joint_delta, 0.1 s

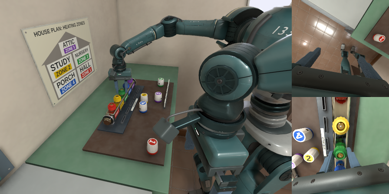R joints 90 37 -109 68 -82 72 121, 568 -279 103, 0 0 -100, 100 -4 0, 37. L joints -33 130 28 123 -67 64 -132, 370 270 236, 0 0 -100, 0 -100 0, 110. Torso joints 491. Base. Camera 488 437 520, -6 -84 -54, -100 7 0

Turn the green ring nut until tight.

R500500500501500500512463 L500499500500500500500500 B500500500
